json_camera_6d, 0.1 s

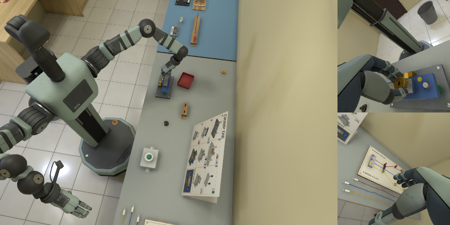R -335 332 794, 1 45 89, 83 49 -26, 81, tips 13 -10 103, 18 89 104, 3 90 105, -11 90 102. L -15 -252 1389, 1 44 90, 92 -35 16, 18, tips 12 -21 105, 21 -51 106, 6 -52 105, -8 -36 47. Base. Camera 1241, -1 -45 -89
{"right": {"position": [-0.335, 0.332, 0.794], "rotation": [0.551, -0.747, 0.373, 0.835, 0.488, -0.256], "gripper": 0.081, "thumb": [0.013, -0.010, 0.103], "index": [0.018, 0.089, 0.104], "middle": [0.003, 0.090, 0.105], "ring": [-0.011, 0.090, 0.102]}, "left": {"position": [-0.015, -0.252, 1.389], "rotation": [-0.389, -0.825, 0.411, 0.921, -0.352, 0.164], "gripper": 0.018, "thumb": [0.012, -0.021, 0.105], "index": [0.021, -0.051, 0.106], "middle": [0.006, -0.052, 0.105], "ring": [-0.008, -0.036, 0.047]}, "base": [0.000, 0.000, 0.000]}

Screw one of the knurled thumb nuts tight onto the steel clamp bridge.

{"right": {"position": [-0.335, 0.333, 0.794], "rotation": [0.551, -0.747, 0.372, 0.835, 0.488, -0.256], "gripper": 0.081, "thumb": [0.013, -0.010, 0.103], "index": [0.018, 0.089, 0.104], "middle": [0.003, 0.090, 0.105], "ring": [-0.011, 0.090, 0.102]}, "left": {"position": [-0.014, -0.250, 1.388], "rotation": [-0.386, -0.825, 0.412, 0.922, -0.351, 0.163], "gripper": 0.003, "thumb": [0.015, -0.035, 0.102], "index": [0.019, -0.043, 0.104], "middle": [0.005, -0.048, 0.104], "ring": [-0.008, -0.036, 0.047]}, "base": [0.000, 0.000, 0.000]}
